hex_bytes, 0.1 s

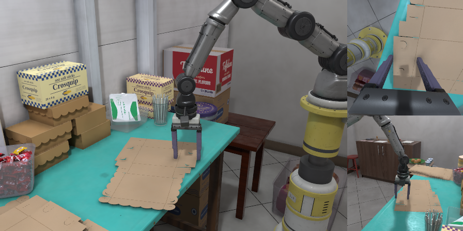R 48 495 887, 5 100 -1, -98 5 18, 63. Camera 510, 0 37 93, 100 -1 0

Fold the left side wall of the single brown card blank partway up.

8038097ED8918007FE3C8
